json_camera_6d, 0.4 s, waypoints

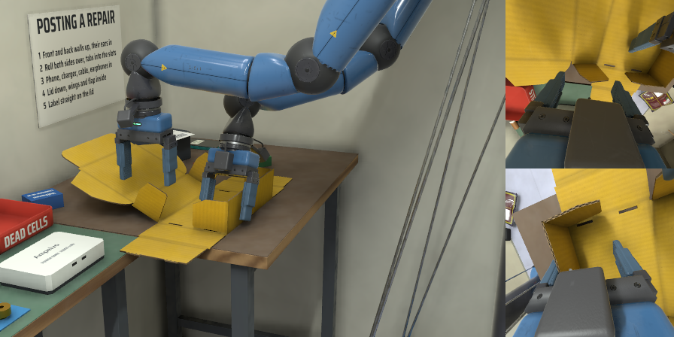R -55 86 1323, -15 98 -10, -87 -8 49, 84. L -204 13 1295, 0 96 29, 91 11 -39, 90. Base. Camera 492, 0 -96 -29
{"right": {"position": [-0.055, 0.086, 1.323], "rotation": [-0.470, -0.156, -0.869, -0.870, -0.085, 0.486], "gripper": 0.084}, "left": {"position": [-0.204, 0.013, 1.295], "rotation": [0.404, -0.268, 0.874, 0.915, 0.115, -0.388], "gripper": 0.090}, "base": [0.000, 0.000, 0.000]}

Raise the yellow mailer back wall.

{"right": {"position": [-0.053, 0.096, 1.326], "rotation": [-0.479, -0.153, -0.864, -0.870, -0.047, 0.491], "gripper": 0.084}, "left": {"position": [-0.199, 0.054, 1.303], "rotation": [0.404, -0.269, 0.874, 0.915, 0.114, -0.388], "gripper": 0.090}, "base": [0.000, 0.000, 0.000]}
